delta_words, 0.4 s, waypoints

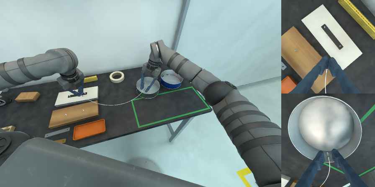R 28 499 457, -24 95 -18, 85 12 -52, 20. L -354 454 381, -26 95 17, 56 0 83, 1. Camera 562, 0 77 64, 100 0 0

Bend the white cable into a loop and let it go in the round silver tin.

R right 1 down 3 away 5 tipnear 7 ccw 1 tipleft 3 close 20 L tipaway 0 close 1
